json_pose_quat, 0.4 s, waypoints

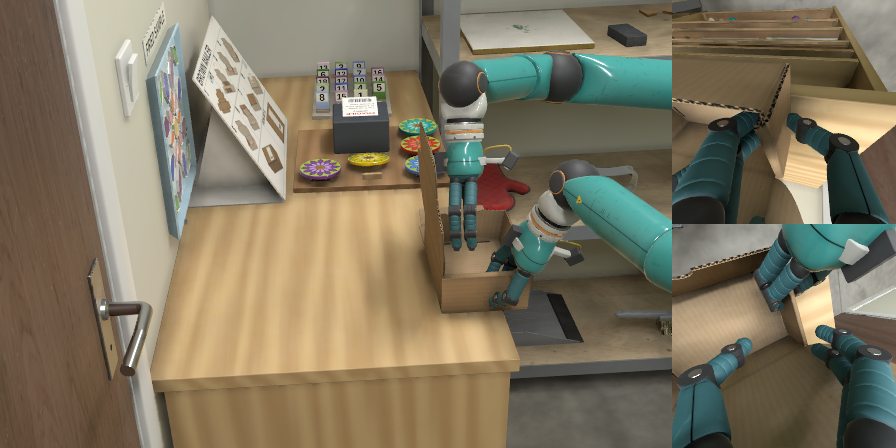R 622 57 110, 1 40 -92, 24 89 39, 69, tips 0 -45 146, 12 42 147, -12 39 148. L 582 104 29, 40 -20 -89, 8 98 -18, 4, tips 0 10 144, 12 -11 145, -12 -10 146. Base. Camera 820 1253 801, 0 -88 -48, -100 2 -4
{"right": {"position": [0.622, 0.057, 0.110], "rotation": [0.022, -0.121, -0.971, -0.204], "gripper": 0.069, "thumb": [0.000, -0.045, 0.146], "index": [0.012, 0.042, 0.147], "middle": [-0.012, 0.039, 0.148]}, "left": {"position": [0.582, 0.104, 0.029], "rotation": [0.209, 0.019, 0.973, -0.098], "gripper": 0.004, "thumb": [0.000, 0.010, 0.144], "index": [0.012, -0.011, 0.145], "middle": [-0.012, -0.010, 0.146]}, "base": [0.000, 0.000, 0.000]}

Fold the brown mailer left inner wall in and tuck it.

{"right": {"position": [0.598, 0.040, 0.109], "rotation": [0.092, -0.310, -0.924, -0.205], "gripper": 0.119, "thumb": [0.000, -0.066, 0.146], "index": [0.012, 0.067, 0.147], "middle": [-0.012, 0.068, 0.146]}, "left": {"position": [0.583, 0.105, 0.027], "rotation": [0.208, 0.018, 0.973, -0.098], "gripper": 0.000, "thumb": [0.000, -0.008, 0.135], "index": [0.012, 0.005, 0.138], "middle": [-0.012, 0.008, 0.137]}}
